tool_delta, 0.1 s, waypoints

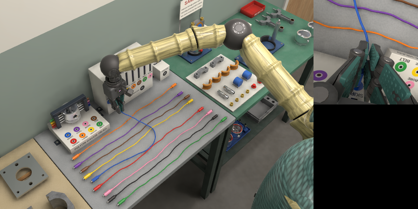R -165 1080 939, 1 100 0, -72 1 -69, 6. Camera 1174, 0 75 66, 100 0 0

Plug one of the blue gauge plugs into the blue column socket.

R491500500500498500494
